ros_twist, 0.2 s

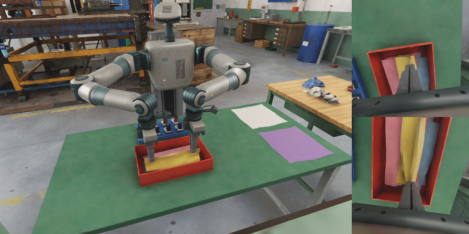R 672 -258 78, 0 0 -100, 100 -1 0, 2. L 673 -69 80, 0 0 -100, 100 0 0, 2. Base. Camera 1310 -316 653, -83 22 -51, 27 96 -3

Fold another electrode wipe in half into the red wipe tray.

right_twist: {linear: {x: 0.058, y: 0.003, z: -0.053}, angular: {x: 0.00, y: 0.00, z: 0.00}}
right_gripper: {position: 0.002}
left_twist: {linear: {x: 0.057, y: 0.001, z: -0.052}, angular: {x: 0.00, y: 0.00, z: 0.00}}
left_gripper: {position: 0.002}
cmd_vel: {linear: {x: 0.000, y: 0.000}, angular: {z: 0.00}}
